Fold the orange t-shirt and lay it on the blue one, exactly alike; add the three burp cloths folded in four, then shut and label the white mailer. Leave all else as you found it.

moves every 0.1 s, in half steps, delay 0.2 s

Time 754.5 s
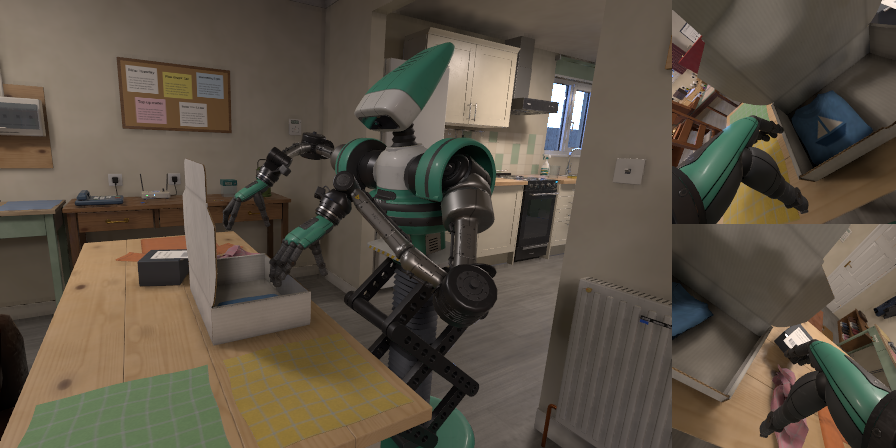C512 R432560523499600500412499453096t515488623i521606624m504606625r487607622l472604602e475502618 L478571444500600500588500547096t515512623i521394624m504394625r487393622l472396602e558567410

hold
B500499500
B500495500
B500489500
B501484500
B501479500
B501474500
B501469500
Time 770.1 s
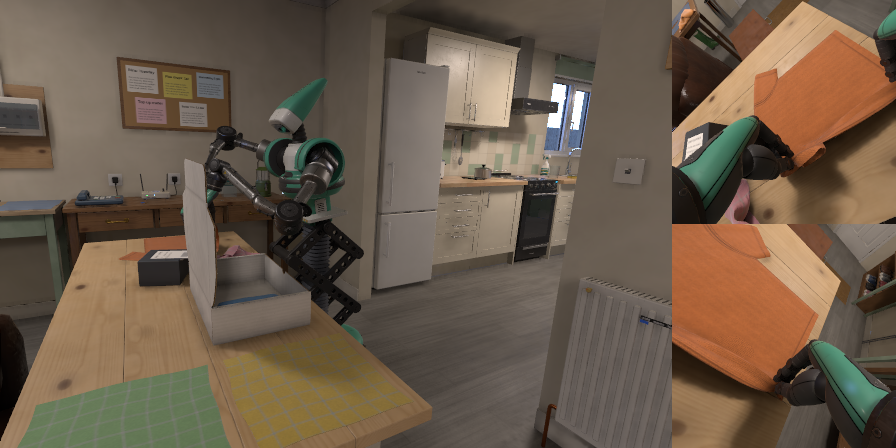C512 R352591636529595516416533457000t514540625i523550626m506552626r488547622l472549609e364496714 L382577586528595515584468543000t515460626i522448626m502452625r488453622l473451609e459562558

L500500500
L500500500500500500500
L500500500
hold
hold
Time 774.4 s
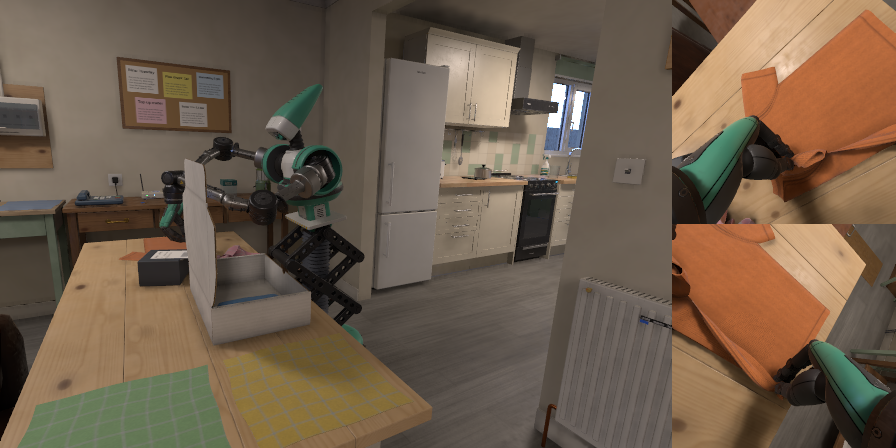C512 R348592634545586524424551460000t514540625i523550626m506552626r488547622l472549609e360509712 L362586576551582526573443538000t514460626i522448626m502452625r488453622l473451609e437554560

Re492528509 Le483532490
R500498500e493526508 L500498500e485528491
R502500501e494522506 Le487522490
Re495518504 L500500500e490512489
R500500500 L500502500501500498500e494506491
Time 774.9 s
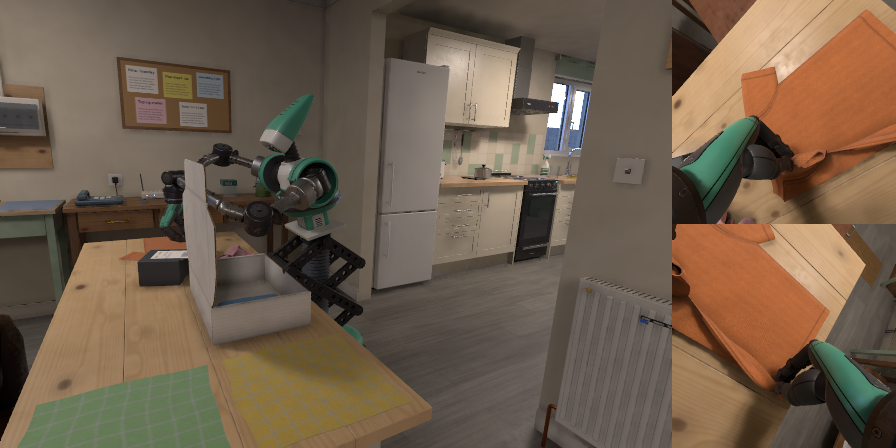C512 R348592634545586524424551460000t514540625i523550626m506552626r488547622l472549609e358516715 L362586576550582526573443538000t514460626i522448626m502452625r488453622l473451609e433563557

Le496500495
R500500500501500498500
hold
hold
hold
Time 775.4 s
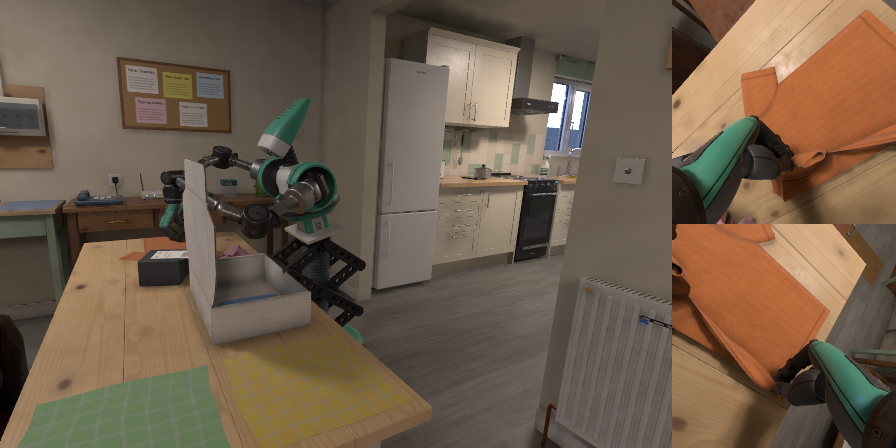C512 R348592634546586524424552460000t514540625i523550626m506552626r488547622l472549609e357519715 L362586576551582527573443538000t514460626i522448626m502452625r488453622l473451609e432565555

R498504499500500496500 L498506499501500498500
R496504495502500492500 L495510497500500496500e496492500
R494506494505500491500 L491514495501500494500e494486499
R491506495506500490500 L492516493504500493500e493488500
R491506495506500487500 L493518496504500493500e493490503
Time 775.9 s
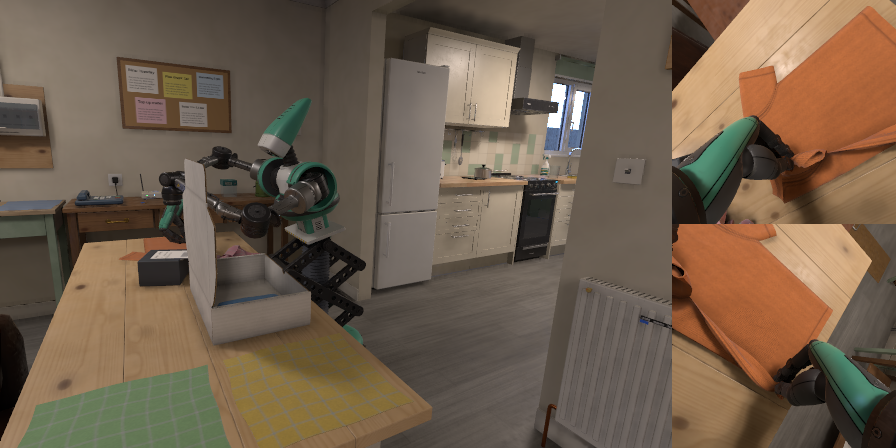C512 R348592634548584525426554461000t514540625i523550626m506552626r488547622l472549609e357520714 L361587576552581527572441538000t514460626i522448626m502452625r488453622l473451609e431564555

R491506495506500487500 L493516496503500495500e493490503
R493508496507500488500 L493514496503500495500e492490502
R495506497507500488500 L495514497503500495500e492490502
R495506497507500488500e494524482 L497512498503500495500e495490501
R495504497505500491500e493536489 L497508498502500497500e496490500
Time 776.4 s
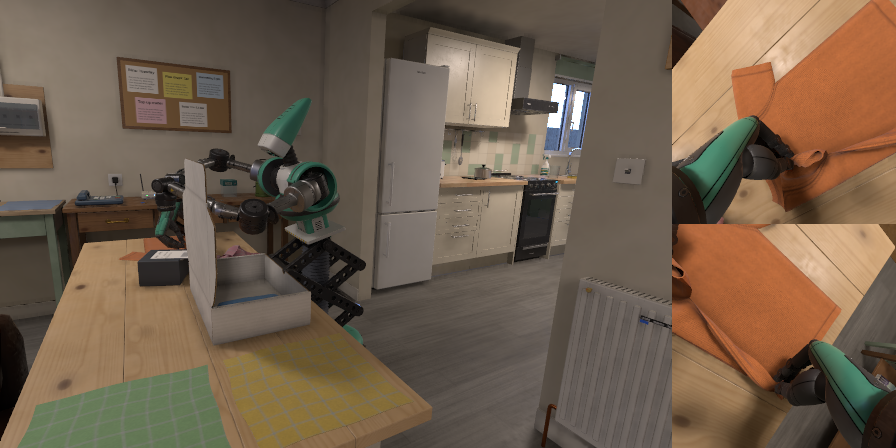C512 R346594633558575530433566465000t514540625i523550626m507552626r488547622l472549609e355523708 L359592574557576530567435535000t514460626i522448626m502452625r488453622l473451609e429561556

R498504499503500495500
hold
hold
hold
R500498500t506538479i495478489 L498498499t506459478m503508495l499500500
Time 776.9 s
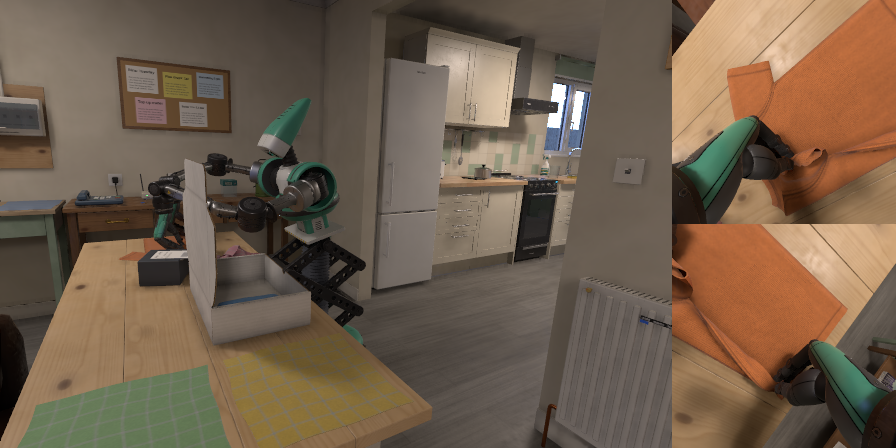C512 R345595632562571533437570467000t514540625i523550626m507552626r488547622l472549609e354528705 L359594574559575531566433535000t514460626i522448626m502452625r488453622l473451609e428559556

R497498498t504526487i497487494m498494496r499507500l499506501e498510499 L497498498t504472487i498514494m502502498r499493501l498494501e498488499
R495496497t502501497i499508501m498509499r499515501l498515501e498514499 L497496498t501498497i499493500m501487501r499481502l498483501e497484498
R497496498t501483500i499516500m498514499r500523500l500521500e498512499 L498494496t500517499i499482500m499481501r499480500l499477501e498486496
R497496498t502479500i499517499m499519500r500517500e498512499 L497496498t500522499i499481499m500482500r500482499l501479499e497486498
R497496498t501478501i498519498m499515500r501508499e498512499 L495496497t500523500i500482498m500485500r501490498l502489499e496486500
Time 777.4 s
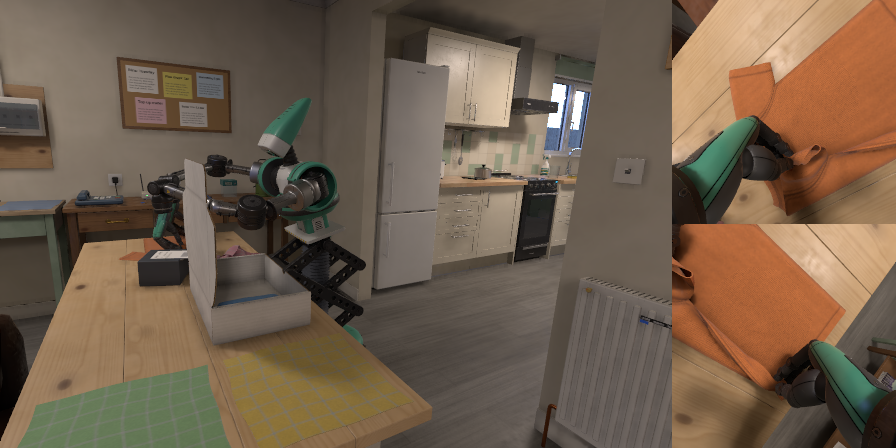C512 R344594632562571532437570467000t513541623i523554626m505556625r487556622l470558610e354529705 L358593574559575531566433535000t514458624i521444627m504445625r487442623l471441610e428557555

R497496498t500491500i499511499r501506499l501507499e498510499 L495494497500500500500t500510500i500493499m500492500r501494499l501495499e496486500
R496498500t500498500i499505500m500507500e498512499 L497496498t500502500m500496500r501497500e496488500
R496498500m500506501r500504500e498508499 L495494497e496490500
R496496500498500499500t500501500m500506501 L495494497i500501500r500499500
R493490496497500505500 L492490498496500507500t500499500
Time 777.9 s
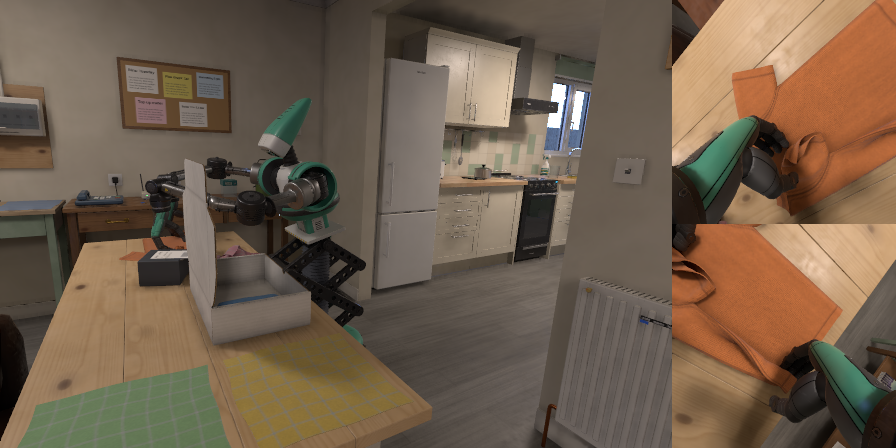C512 R343593631562571532437570467037t515520624i521573625m504572624r488572621l472575609e354532705 L357592573559574531566433535038t515480624i521427625m504427625r488428622l472425610e427554555

R490482494493500512500m500504501e502482508 L490480497493500515500
R490480494491500515500m500500501e504470512 L490478494492500516500
R490478494491500515500m500497500e504472512 L490480494491500515500
R490480494492500516500m500496500e505472510 L490480494491500515500
R490482494492500516500e506474513 L490482494492500516500
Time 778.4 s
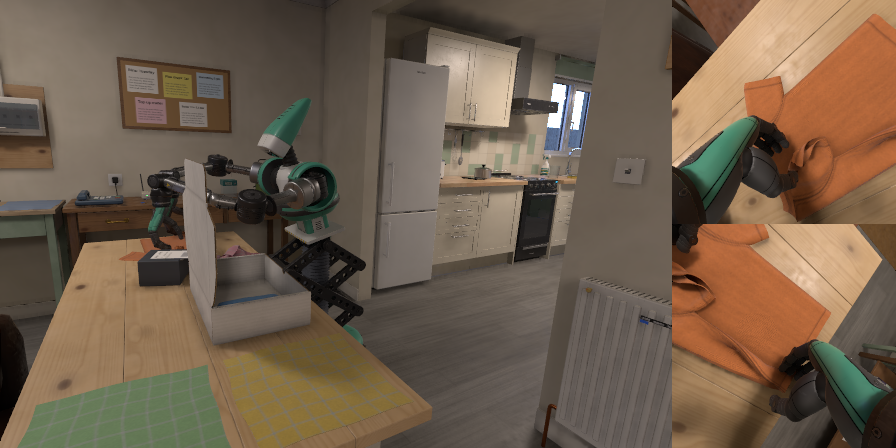C512 R340590630556578529431563463039t515521624i521573625m504576626r488573622l472575609e354529707 L354588571552581527572442537037t515479624i521427625m504427625r488427621l472425609e428552554

R490480494490500517500e505478515 L489480495492500516500
R490480497491500515500e506480518 L491482495491500515500
R490480497492500516500 L490480497491500515500
R491482495493500515500 L491480495493500515500
R495490497495500509500 L495488497497500510500
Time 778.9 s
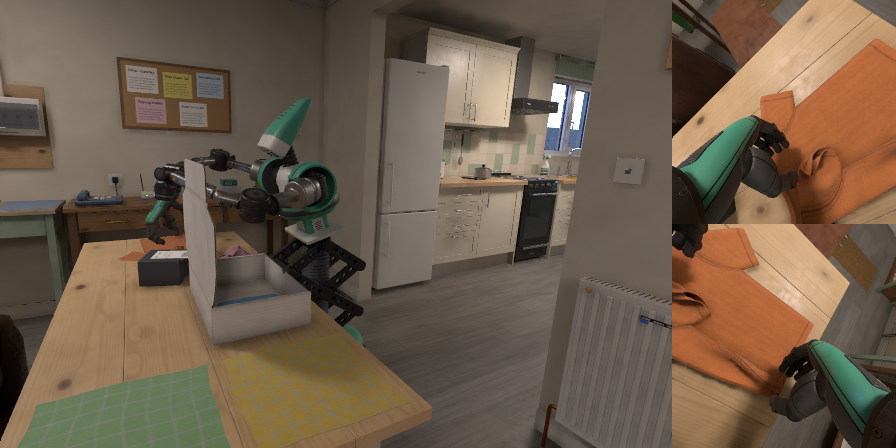C512 R337585628543588522422548459037t515521624i521573625m504573626r488573622l472575609e356522710 L350583570539590520580457542037t515479624i521427625m504427625r488427621l472425609e431551551

R498496499
hold
L500500500
hold
R506498501 L508500502
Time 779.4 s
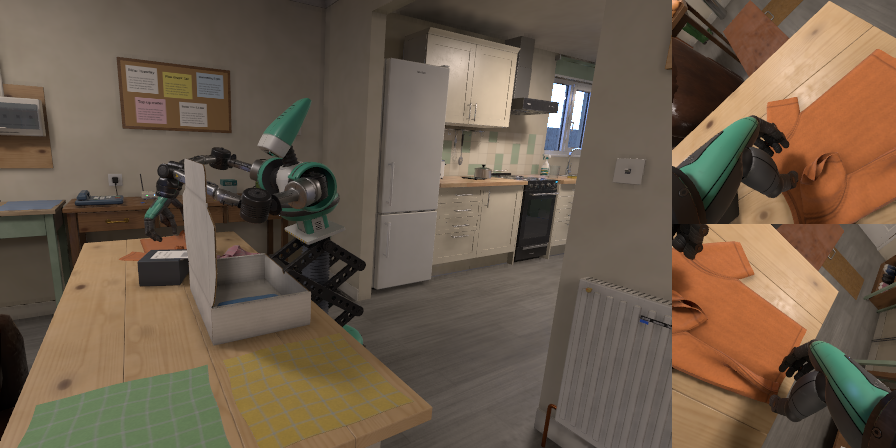C512 R335583627538591519420542458037t515521624i521573625m504573626r488573622l472575609e356521712 L349581569533593518582462543037t515479624i521427625m504427625r488427621l472425609e433550550

R510498503499500502500 L515500507
R513500506 L519500507
R513500506499500502500 L521502508
R513500506499500502500 L520502510
R516500505499500502500 L520502510
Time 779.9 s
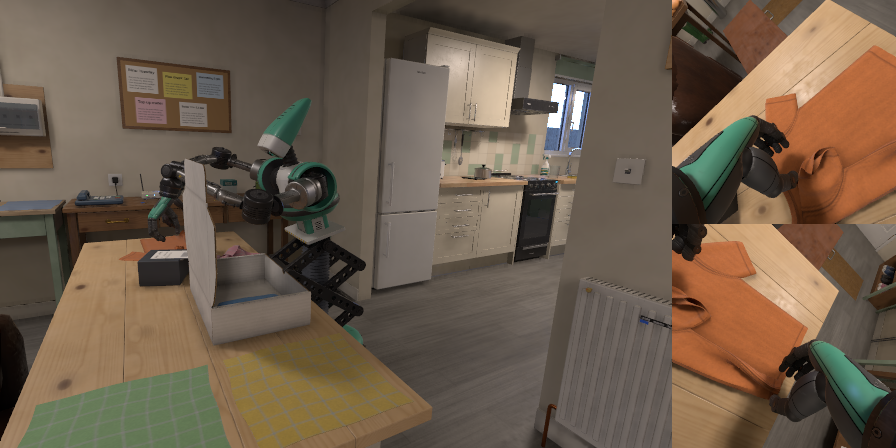C512 R338583628537591519420542458037t515521624i521573625m504573626r488573622l472575609e356520713 L352582570533593518582462543037t515479624i521427625m504427625r488427621l472425609e434551548

R516500505499500502500 L520502510
R516502505499500502500 L522504511
R516502508499500502500 L522506511
R516502508499500502500 L523506512
R516502508499500502500 L523506512
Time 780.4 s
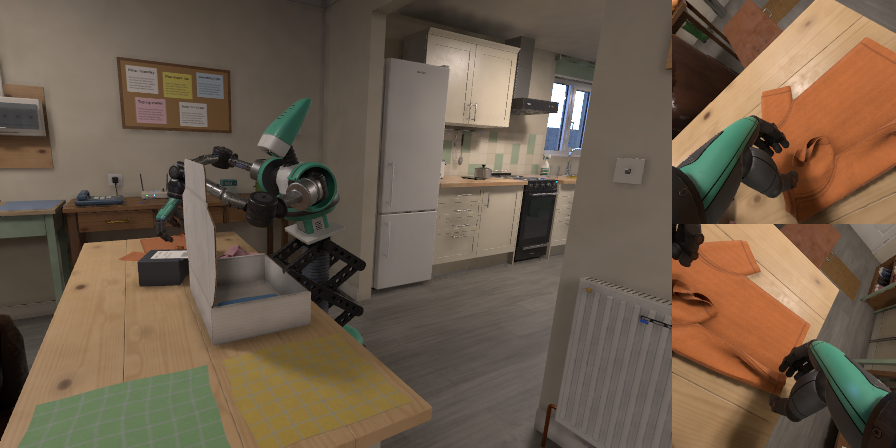C512 R342584629535592518419540457037t515521624i521573625m504573626r488573622l472575609e357520715 L358583573533593517582462543037t515479624i521427625m504427625r488427621l472425609e438553546

R518504509501500503500 L523508512
R518504509 L522508513
R517506510499500502500 L523510512
R519510511 L525512513
R523514512 L526516516e517502491
